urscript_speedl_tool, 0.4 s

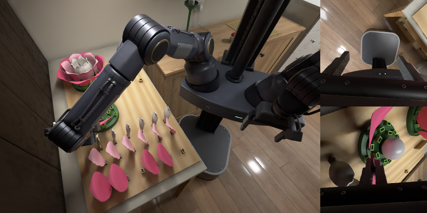R -256 558 320, -12 79 60, -14 -61 78, 6. L 346 481 250, 0 100 0, -92 0 38, 100. Base. Camera 684, 1 80 59, 100 -2 0

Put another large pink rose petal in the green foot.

speedl(in_tool([-0.001, -0.008, 0.012, 0.00, 0.00, 0.00]), a=5) # right
rq_move(240) # right
speedl(in_tool([0.000, 0.000, 0.000, 0.00, 0.00, 0.00]), a=5) # left
rq_move(23) # left
set_base([0.000, 0.000, 0.000])
